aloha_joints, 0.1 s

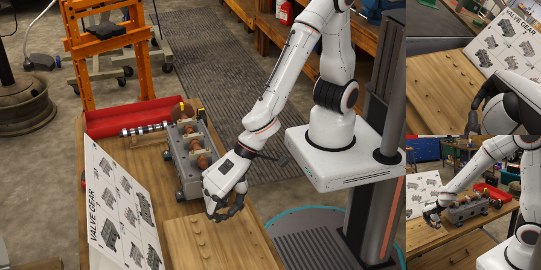R joints -31 6 131 -55 12 59, 509 260 32, 0 -1 -100, 95 31 0, 0, tips 25 54 154, 26 79 157, 9 62 99, -14 58 88, -30 56 80. Torso joints 472. Base. Camera 758 1172 958, -17 -81 -56, -97 24 -5
[-0.544, 0.110, 2.289, -0.952, 0.208, 1.023, 0.00, 0.025, 0.054, 0.154, 0.026, 0.079, 0.157, 0.009, 0.062, 0.099, -0.014, 0.058, 0.088, -0.030, 0.056, 0.080, 0.472, 0.000, 0.000, 0.000]

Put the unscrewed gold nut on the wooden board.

[-0.550, 0.138, 2.303, -1.173, 0.187, 1.268, 0.00, 0.025, 0.056, 0.154, 0.026, 0.077, 0.156, 0.009, 0.062, 0.099, -0.014, 0.058, 0.088, -0.030, 0.056, 0.079, 0.472, 0.000, 0.000, 0.000]
